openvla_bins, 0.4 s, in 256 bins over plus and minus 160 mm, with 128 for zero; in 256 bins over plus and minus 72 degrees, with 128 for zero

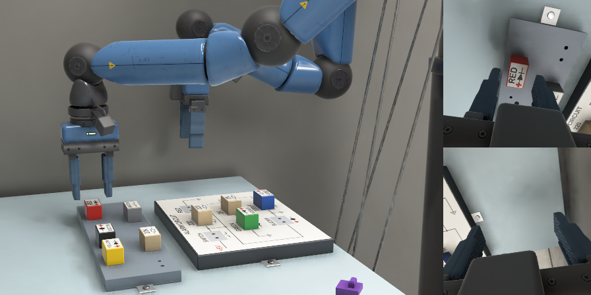R -63 -21 1377, -4 98 20, -22 -21 95, 94. L -229 76 1184, 0 98 22, 95 -7 31, 45. Camera 1197, 0 -98 -22

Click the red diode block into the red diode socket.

128 128 128 128 128 128 255 129 143 131 128 128 128 121
